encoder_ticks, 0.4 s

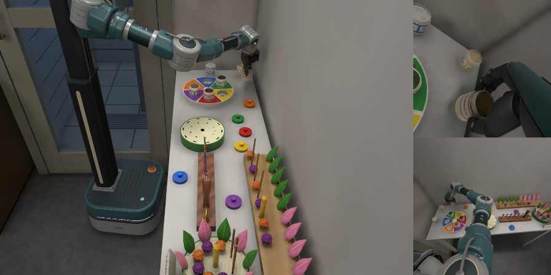R joints 70 8 -80 60 90 -53 -46, 613 143 108, 12 -1 -99, 5 100 0, 42, tips 15 17 124, 24 73 125, 6 74 126, -10 41 59, -21 40 53. Torso joints 748. Base. Camera 560 -1229 841, -7 76 -64, 99 10 2
2845,2142,1135,2732,3068,1442,1526,42,15,17,124,24,73,125,6,74,126,-10,41,59,-21,40,53,748,0,0,2048

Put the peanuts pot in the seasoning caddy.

2852,2146,1130,2740,3073,1441,1533,28,16,35,121,23,64,124,6,65,123,-10,41,56,-21,41,52,749,0,0,2048
